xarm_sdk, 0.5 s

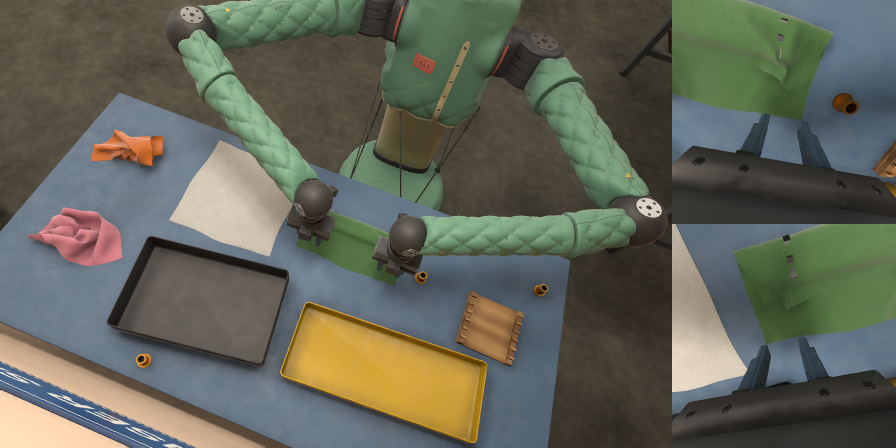R 750 -165 62, 0 0 -100, 1 100 0, 40. L 752 62 62, 0 0 -100, 2 100 0, 40. Base. Camera 1199 -26 1089, -45 -8 -89, -35 93 9
right.set_servo_cartesian([749.8, -165.0, 62.3, -179.9, 0.1, 179.2])
right.set_gripper_position(309)
left.set_servo_cartesian([752.4, 61.8, 62.1, -180.0, 0.1, 178.9])
left.set_gripper_position(310)
base.move(0.0, 0.0, 0.0)

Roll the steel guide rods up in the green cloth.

right.set_servo_cartesian([750.8, -167.1, 39.8, -179.9, 0.1, 179.2])
left.set_servo_cartesian([754.6, 63.2, 40.3, -180.0, 0.1, 179.4])
